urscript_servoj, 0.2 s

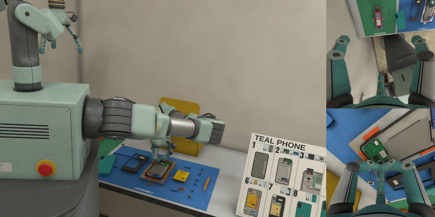R joints 57 63 -67 103 -139 104 91, 447 -381 18, 1 0 -100, -8 100 0, 0, tips 0 -5 131, 6 4 131, -5 4 131. L joints 135 10 -99 65 -101 137 -85, 464 47 495, 0 0 -100, 0 -100 0, 142, tips 0 82 147, 71 -41 147, -71 -41 147. Torso joints 355. Base. Camera -668 -278 666, 94 -9 -33, -7 -100 7
servoj([0.9871, 1.0922, -1.1685, 1.7997, -2.4251, 1.8130, 1.5835]) # right
rq_move(255) # right
set_thumb([0.000, -0.005, 0.131]) # right
set_index([0.006, 0.004, 0.131]) # right
set_middle([-0.005, 0.004, 0.131]) # right
servoj([2.3497, 0.1825, -1.7314, 1.1363, -1.7705, 2.3978, -1.4755]) # left
rq_move(0) # left
set_thumb([0.000, 0.082, 0.147]) # left
set_index([0.071, -0.041, 0.147]) # left
set_middle([-0.071, -0.041, 0.147]) # left
set_torso([0.355])
set_base([0.000, 0.000, 0.0000])

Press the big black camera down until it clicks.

servoj([0.9541, 1.0728, -1.1745, 1.7659, -2.4294, 1.7753, 1.5852]) # right
rq_move(197) # right
set_thumb([0.000, 0.020, 0.107]) # right
set_index([-0.023, -0.013, 0.093]) # right
set_middle([0.024, -0.013, 0.093]) # right
servoj([2.3478, 0.1733, -1.7393, 1.1186, -1.7719, 2.4012, -1.4889]) # left
set_base([0.000, 0.000, 0.0004])
